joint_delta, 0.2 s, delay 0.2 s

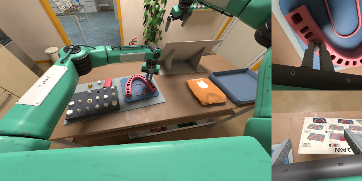R joints 116 31 -108 59 -83 76 11, 821 -308 341, 42 -4 -91, 23 -96 15, 110. L joints 92 -2 -98 71 94 -83 -129, 602 -132 83, 0 0 -100, 37 93 0, 13. Torso joints 526. Base. Camera 132 -6 551, 62 -4 -78, -6 -100 0

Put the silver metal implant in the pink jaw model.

L495502507503493499176487 B500500500
